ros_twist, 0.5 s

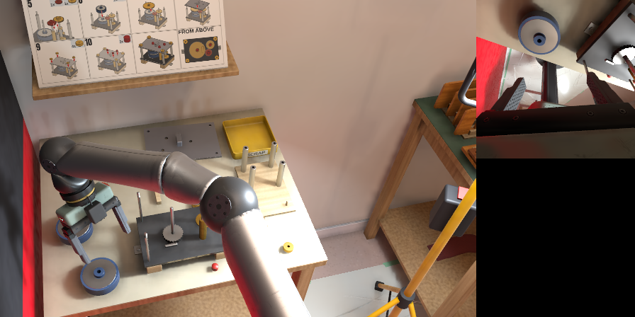R 514 306 134, -37 -24 -90, 55 -84 0, 97. Base. Camera -130 236 1100, 63 -21 -74, -25 -97 6

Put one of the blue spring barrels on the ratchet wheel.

twist: {linear: {x: -0.017, y: 0.054, z: -0.109}, angular: {x: 0.00, y: 0.00, z: -0.10}}
gripper: {position: 0.097}
cmd_vel: {linear: {x: 0.000, y: 0.000}, angular: {z: 0.000}}
